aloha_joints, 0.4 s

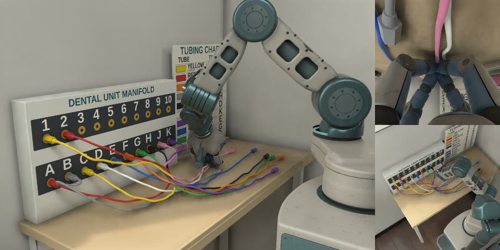R joints 59 -85 40 115 49 22 31, 539 -216 845, 24 -66 -71, 84 -23 50, 3, tips 0 -12 156, 11 0 156, 0 10 155, -10 0 155. Torso joints 563. Camera -70 745 1212, 58 -79 -23, -81 -59 -1
[1.022, -1.479, 0.704, 2.001, 0.857, 0.379, 0.534, 0.02, 0.000, -0.012, 0.156, 0.011, 0.000, 0.156, 0.000, 0.010, 0.155, -0.010, 0.000, 0.155, 0.563]

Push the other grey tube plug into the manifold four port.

[1.023, -1.481, 0.704, 2.002, 0.857, 0.377, 0.536, 0.21, 0.000, -0.027, 0.157, 0.027, 0.000, 0.158, 0.000, 0.026, 0.157, -0.025, 0.000, 0.158, 0.563]
